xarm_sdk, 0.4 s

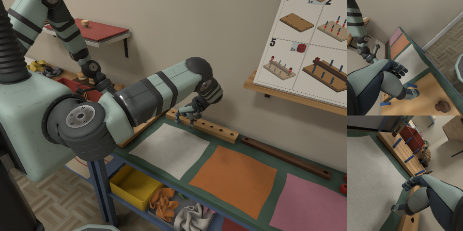R 561 -171 64, 0 1 -100, 1 100 1, 50, tips 12 8 105, 20 71 105, 5 70 105, -8 34 55. L 369 36 142, -1 0 -100, -19 98 0, 50, tips 13 -8 105, 18 -70 105, 3 -71 105, -10 -71 102. Base. Camera -156 -570 694, 69 44 -58, 55 -84 2
right.set_servo_cartesian([560.6, -170.6, 64.4, 179.6, 0.2, 179.2])
right.set_gripper_position(525)
right.move_thumb(12.4, 8.0, 104.6)
right.move_index(19.9, 70.5, 105.2)
right.move_middle(5.2, 70.3, 105.2)
right.move_ring(-8.2, 33.7, 55.4)
left.set_servo_cartesian([368.6, 36.1, 142.0, -179.9, -0.5, -168.8])
left.set_gripper_position(529)
left.move_thumb(12.6, -7.8, 104.7)
left.move_index(17.6, -70.5, 105.3)
left.move_middle(3.5, -70.7, 105.3)
left.move_ring(-10.4, -71.2, 102.1)
base.move(0.0, 0.0, 0.0)

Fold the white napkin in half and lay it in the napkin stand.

right.set_servo_cartesian([563.3, -172.6, 37.2, 179.7, 0.6, 179.6])
right.set_gripper_position(531)
right.move_index(19.9, 70.7, 105.2)
right.move_middle(5.2, 70.4, 105.2)
right.move_ring(-8.2, 34.0, 55.0)
left.set_servo_cartesian([357.2, -42.3, 125.8, -180.1, -0.6, -174.4])
left.move_thumb(12.3, -7.8, 104.6)
left.move_index(17.6, -70.3, 105.3)
left.move_middle(3.5, -70.5, 105.3)
left.move_ring(-10.4, -71.5, 102.1)
